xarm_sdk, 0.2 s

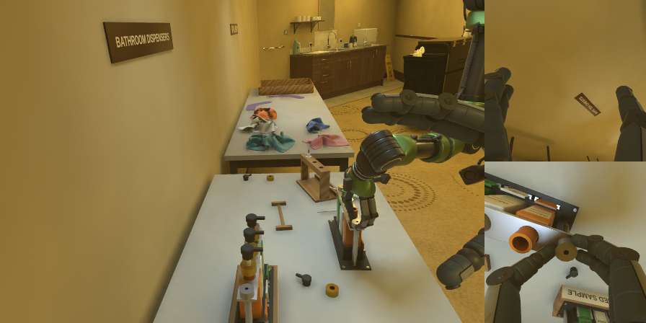R 424 -38 148, -1 1 -100, -41 91 1, 20, tips 0 -20 143, 12 15 145, -12 19 146. L 512 496 521, 96 28 -8, -25 64 -73, 126, tips 0 75 145, 12 -74 147, -12 -74 147. Base. Camera 626 766 653, 11 -92 -37, -99 -10 -7
right.set_servo_cartesian([423.9, -37.9, 147.7, 179.6, -0.1, -155.6])
right.set_gripper_position(136)
right.move_thumb(0.0, -20.1, 143.3)
right.move_index(11.5, 15.5, 144.9)
right.move_middle(-11.5, 19.0, 145.9)
left.set_servo_cartesian([511.6, 496.1, 520.9, -96.5, 43.1, -78.0])
left.set_gripper_position(850)
left.move_thumb(0.0, 75.2, 145.4)
left.move_index(11.5, -74.1, 146.5)
left.move_middle(-11.5, -74.1, 146.5)
base.move(0.0, 0.0, 0.0)

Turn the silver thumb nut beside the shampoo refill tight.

right.set_servo_cartesian([425.9, -38.2, 147.9, 179.9, 0.2, -131.8])
right.set_gripper_position(143)
right.move_thumb(0.0, -19.8, 143.0)
right.move_index(11.5, 15.5, 144.6)
right.move_middle(-11.5, 19.0, 145.6)
left.set_servo_cartesian([511.7, 495.8, 521.0, -96.7, 43.2, -78.1])
base.move(0.1, 0.1, 0.0)
